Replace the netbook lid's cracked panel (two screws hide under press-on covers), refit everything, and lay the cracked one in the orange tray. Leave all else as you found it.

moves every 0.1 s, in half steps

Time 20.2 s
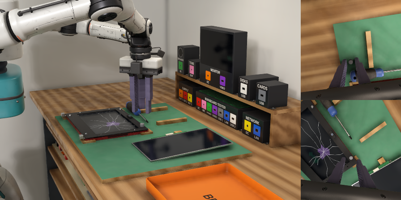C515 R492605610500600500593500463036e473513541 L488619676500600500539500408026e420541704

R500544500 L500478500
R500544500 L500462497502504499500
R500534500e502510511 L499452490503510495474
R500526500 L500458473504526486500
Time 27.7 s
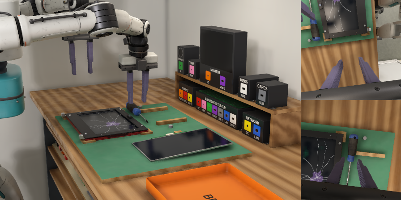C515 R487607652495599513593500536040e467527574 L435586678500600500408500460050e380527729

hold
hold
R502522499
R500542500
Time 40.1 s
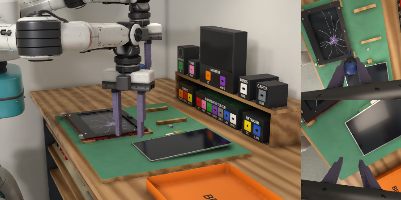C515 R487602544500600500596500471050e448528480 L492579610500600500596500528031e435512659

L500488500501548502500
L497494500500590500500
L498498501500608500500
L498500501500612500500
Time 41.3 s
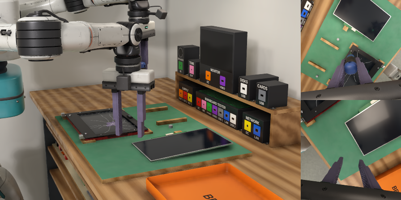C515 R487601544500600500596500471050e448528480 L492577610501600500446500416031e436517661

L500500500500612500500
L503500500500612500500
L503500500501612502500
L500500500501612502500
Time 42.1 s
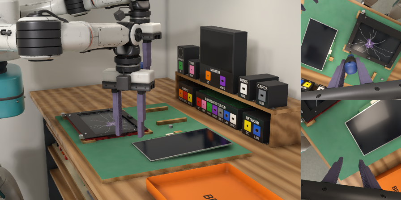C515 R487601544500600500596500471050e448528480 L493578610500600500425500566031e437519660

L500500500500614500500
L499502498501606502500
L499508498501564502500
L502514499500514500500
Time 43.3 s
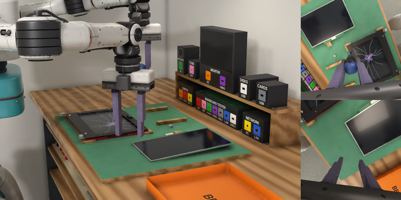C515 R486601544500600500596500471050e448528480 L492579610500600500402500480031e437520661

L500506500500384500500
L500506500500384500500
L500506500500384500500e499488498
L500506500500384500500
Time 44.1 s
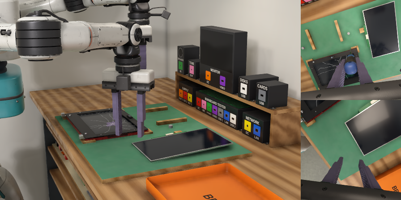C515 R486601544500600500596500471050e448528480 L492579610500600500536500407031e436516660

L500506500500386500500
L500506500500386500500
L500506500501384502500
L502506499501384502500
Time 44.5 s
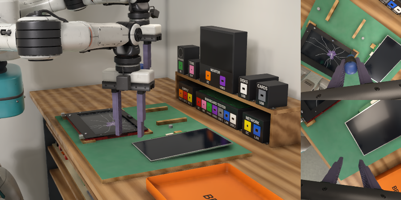C515 R486601544500600500596500471050e448528480 L492579610500600500595500468031e436514660

L500506500501386502500
L500506500500394500500
L500506500500432500500
hold
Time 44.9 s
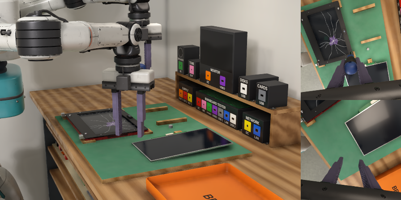C515 R486601544500600500596500471050e448528480 L492579610501600500596500528031e436513659

hold
hold
L500496500
L500488500500506500500
L500488500500546500500
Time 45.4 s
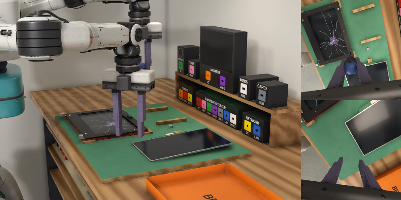C515 R487601544500600500596500471050e448528480 L492577610500600500598500521031e435512659

L498494501500590500500
L498500501501610502500
L500500500500612500500
L500500500500612500500
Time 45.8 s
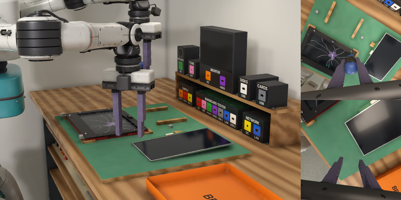C515 R487601544500600500596500471050e448528480 L492577610500600500582500443031e436514659

L498500501500612500500
L498500501500614500500
L498500501500614500500
L500500500500612500500
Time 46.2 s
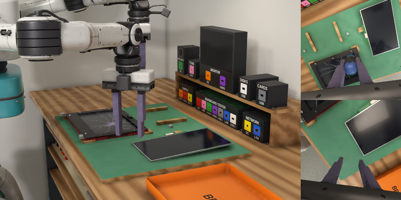C515 R487601544500600500596500471050e448528480 L492577610500600500509500400031e436516660

L500500500500612500500
L501500502500612500500
L501500502500614500500
L501500502500614500500
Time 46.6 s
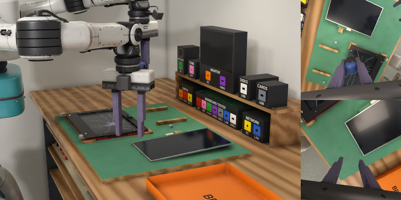C515 R487601544500600500596500471050e448528480 L492577610500600500430500429031e437517660

L501500502500612500500
L500500500500612500500
L500500500500612500500
L502500499501614502500
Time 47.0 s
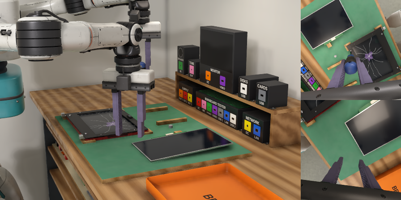C515 R487601544500600500596500471050e448528480 L492577610500600500400500507031e437519661

L502500499501614502500
L502500499500612500500
L500500500500612500500
L500500500500614500500
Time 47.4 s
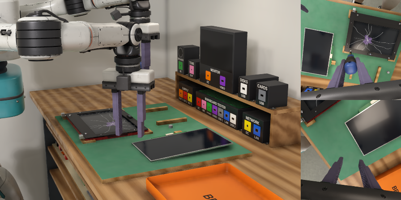C515 R487601544500600500596500471050e448528480 L493577610500600500441500581031e437520660

L502502499500606500500
L502508499500564500500
L500514500500514500500
L498510501500456500500
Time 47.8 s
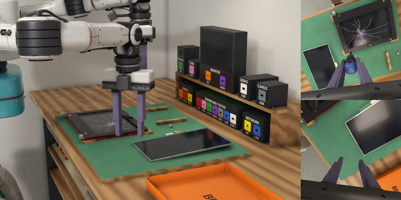C515 R486601544500600500596500471050e448528480 L493579610500600500471500596031e437521660

L500506500500408500500
L500506500500388500500
L500506500500386500500
L498506501500386500500
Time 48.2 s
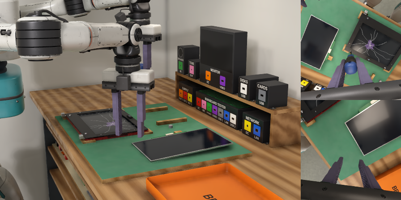C515 R486601544500600500596500471050e448528480 L492579610500600500410500544031e437520660

L498506501500384500500
L498506501500384500500
L498506501500386500500
L498506501500386500500
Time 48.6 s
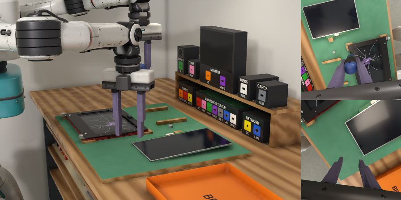C515 R486601544500600500596500471050e448528480 L492579610500600500409500460031e437519661

L500506500500384500500
L500506500500384500500
L500506500500384500500
L500506500500386500500
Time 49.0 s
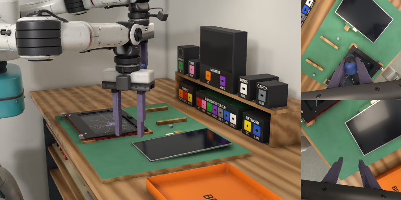C515 R486601544500600500596500471050e448528480 L492579610500600500472500404031e437518661

L500506500500386500500
L500506500500384500500e499488498
L500506500501384502500
L502506499501384502500
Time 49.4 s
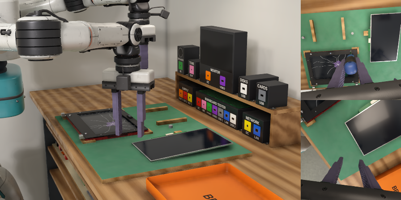C515 R486601544500600500596500471050e448528480 L492579610500600500556500417031e436516660

L500506500501384502500
L500506500500386500500
L500506500500386500500
L500506500501384502500
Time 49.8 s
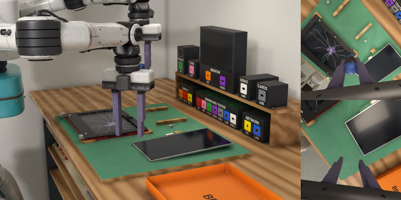C515 R486601544500600500596500471050e448528480 L492579610501600500599499489031e436514660

L502506499501392502500
L500506500501434502500
L500506500500476500500
hold
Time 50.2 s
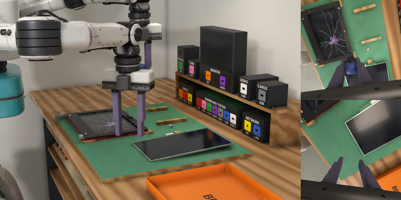C515 R486601544500600500596500471050e448528480 L492579610501600500596499529031e436513659

hold
L500496500
L498488501500508500500
L498488501500548500500
L498494501500590500500
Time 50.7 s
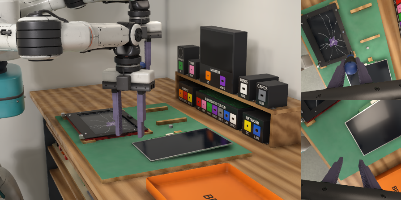C515 R487601544500600500596500471050e448528480 L492577610500600500599500513031e436513659

L500500500500608500500
L500500500501612502500
L498500501500612500500
L500500500500612500500
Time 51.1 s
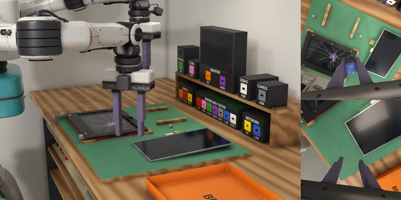C515 R487601544500600500596500471050e448528480 L492577610500600500575500434031e436515660

L500500500500614500500
L500500500500614500500
L500500503500612500500
L500500503500612500500
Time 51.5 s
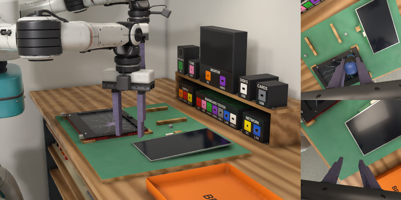C515 R487601544500600500596500471050e448528480 L492577610500600500498500400031e436516660

L500500500500614500500
L500500500500614500500
L500500500500612500500
L501500502500612500500
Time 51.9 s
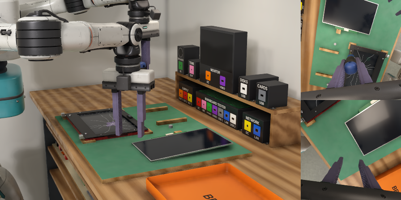C515 R487601544500600500596500471050e448528480 L492577610500600500422500437031e437518661

L501500502500612500500
L503500500500612500500
L502500499501614502500
L502500499501614502500
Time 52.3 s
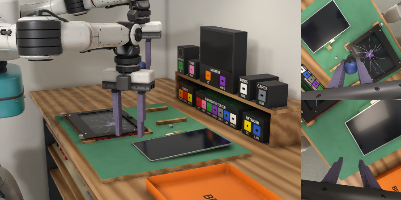C515 R487601544500600500596500471050e448528480 L492577610500600500402500519031e437519660

L502500499500612500500
L500500500500612500500
L500500500500614500500
L499500498500606500500
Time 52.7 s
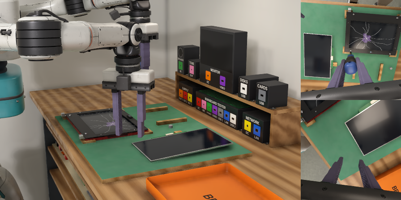C515 R487601544500600500596500471050e448528480 L493577610500600500451500587031e437520660

L500508500500564500500
L500514500500514500500
L500510500500456500500
L500506500500408500500
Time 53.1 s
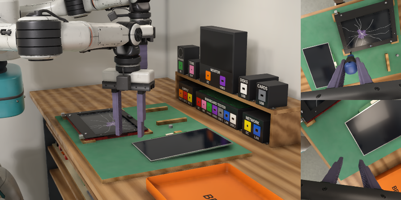C515 R486601544500600500596500471050e448528480 L493579610500600500463500593031e437521660

L500506500500388500500
L500506500500386500500
L498506501500386500500
L498506501500386500500
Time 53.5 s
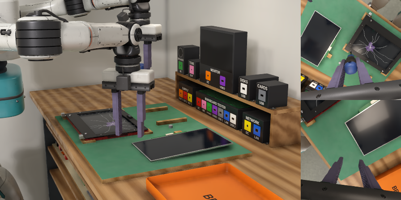C515 R486601544500600500596500471050e448528480 L492579610500600500406500533031e437520661

L498506501500384500500
L500506500500384500500
L500506500500386500500
L500506500500386500500
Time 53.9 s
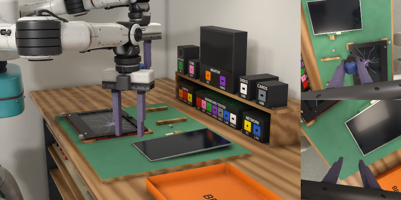C515 R486601544500600500596500471050e448528480 L492579610500600500414500450031e437519661

L500506500500384500500
L500506500500384500500
L500506500500384500500
L500506500500384500500
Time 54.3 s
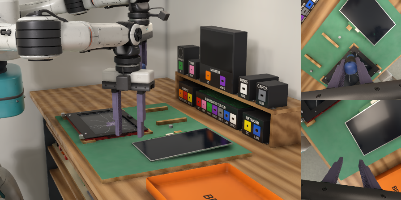C515 R486601544500600500596500471050e448528480 L492579610500600500483500401031e437518661

L500506500501386502500
L500506500501386502500
L500506500501384502500e496486495
L500506500500384500500
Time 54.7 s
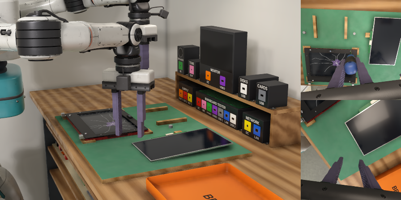C515 R486601544500600500596500471050e448528480 L492579610500600499564500423031e436516660

L499506498503384500500
L502506499501386502500
L500506500501386502500
L500506500500392500500
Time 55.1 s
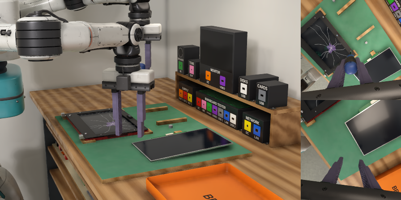C515 R486601544500600500596500471050e448528480 L492579610500600500600500499031e436514659

L500506500500432500500
hold
hold
L500506500501498502500
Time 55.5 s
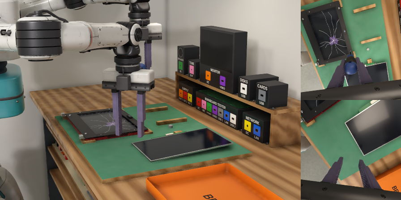C515 R486601544500600500596500471050e448528480 L492579610500600500596500528031e436513659

hold
hold
L498496501
L498488501500508500500
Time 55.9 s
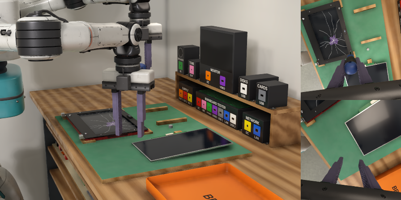C515 R487601544500600500596500471050e448528480 L492578610500600500596500529031e436513659

L498488501500548500500
L499494498500590500500
L500500500500608500500
L498500501500612500500
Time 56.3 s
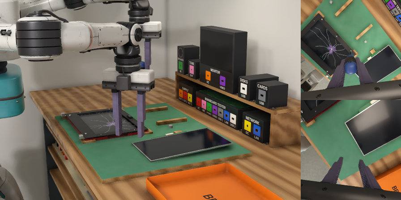C515 R487601544500600500596500471050e448528480 L492577610500600500596500472031e436514659

L498500501500612500500
L500500500500612500500
L500500500500614500500
L498500501500614500500
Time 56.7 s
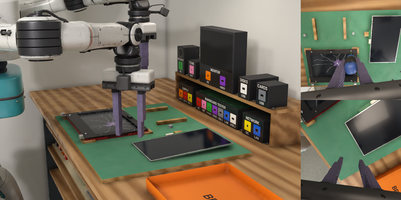C515 R487601544500600500596500471050e448528480 L492577610500600500540500409031e436515660

L500500503500612500500
L501500502500612500500
L501500502500614500500
L500500500500614500500
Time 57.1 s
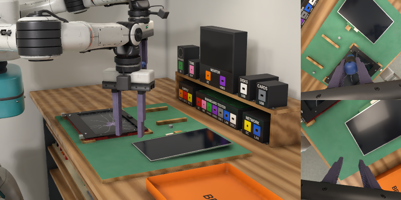C515 R487601544500600500596500471050e448528480 L492577610500600500456500410031e437517660

L500500500500612500500
L500500500500612500500
L501500502500614500500
L503500500500614500500
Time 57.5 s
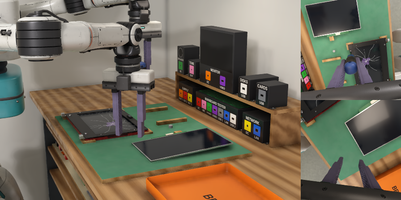C515 R487601544500600500596500471050e448528480 L492577610500600500403500476031e437518661

L502500499500612500500
L500500497500612500500
L502500499501612502500
L502500499501614502500
